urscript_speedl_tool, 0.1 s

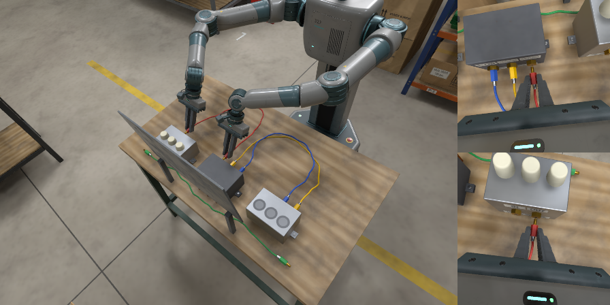R -302 992 873, -27 91 -31, -75 0 66, 16. L -119 993 711, -27 91 -31, -75 0 66, 16. Base. Camera 1041, -9 81 58, 99 11 0

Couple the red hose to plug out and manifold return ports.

speedl(in_tool([0.023, 0.000, 0.010, 0.00, 0.00, 0.00]), a=5) # right
rq_move(254) # right
speedl(in_tool([0.021, 0.002, 0.011, 0.00, 0.00, 0.00]), a=5) # left
rq_move(254) # left
set_base([0.000, 0.000, 0.00])
